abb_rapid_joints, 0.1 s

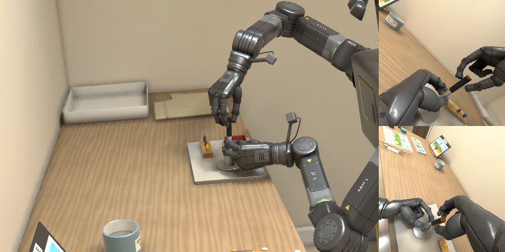R joints 131 51 -110 118 -85 51 -154, 468 -122 154, 0 0 -100, 73 69 0, 21, tips 15 29 125, 24 65 125, 6 65 125, -10 40 65, -22 40 58. L joints 43 13 -74 118 -38 -71 152, 466 -115 82, 55 -83 -9, -83 -55 0, 6, tips 16 -35 124, 25 -56 126, 7 -57 126, -10 -43 56, -22 -42 51. Torso joints 183. Base. Camera 558 1551 741, 1 -94 -34, -100 1 -6
T_ROB_R: MoveAbsJ [131.2,50.9,-109.8,118.3,-85.3,51.3,-154.4], vmax, fine, tool0;
T_ROB_R: g_MoveTo 20.6;
T_ROB_R: Set_thumb [15.2,28.9,124.8];
T_ROB_R: Set_index [23.6,64.5,125.2];
T_ROB_R: Set_middle [6.4,64.6,125.1];
T_ROB_R: Set_ring [-9.8,39.8,64.8];
T_ROB_R: Set_little [-21.8,39.6,58.5];
T_ROB_L: MoveAbsJ [43.4,12.7,-73.8,118.4,-38.2,-70.9,152.3], vmax, fine, tool0;
T_ROB_L: g_MoveTo 6.3;
T_ROB_L: Set_thumb [15.9,-35.3,124.3];
T_ROB_L: Set_index [24.6,-56.3,126.2];
T_ROB_L: Set_middle [6.7,-57.1,125.6];
T_ROB_L: Set_ring [-10.3,-42.8,55.8];
T_ROB_L: Set_little [-22.1,-42.2,50.7];
Set_torso [182.7];
Set_base [0.0,0.0,0.0];

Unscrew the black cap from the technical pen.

T_ROB_R: MoveAbsJ [134.0,48.7,-111.8,121.7,-94.8,55.0,-132.6], vmax, fine, tool0;
T_ROB_R: g_MoveTo 20.9;
T_ROB_R: Set_thumb [15.3,29.0,124.8];
T_ROB_R: Set_index [23.4,65.2,125.4];
T_ROB_R: Set_middle [6.5,65.1,125.0];
T_ROB_R: Set_ring [-9.8,39.9,65.0];
T_ROB_R: Set_little [-21.7,39.6,59.1];
T_ROB_L: MoveAbsJ [43.4,12.8,-73.8,118.4,-38.3,-70.9,152.3], vmax, fine, tool0;
T_ROB_L: g_MoveTo 0.0;
T_ROB_L: Set_thumb [18.7,-57.1,116.2];
T_ROB_L: Set_index [21.3,-42.7,121.1];
T_ROB_L: Set_middle [5.9,-48.8,121.9];
T_ROB_L: Set_ring [-10.7,-42.3,55.7];
T_ROB_L: Set_little [-21.4,-41.4,51.4];
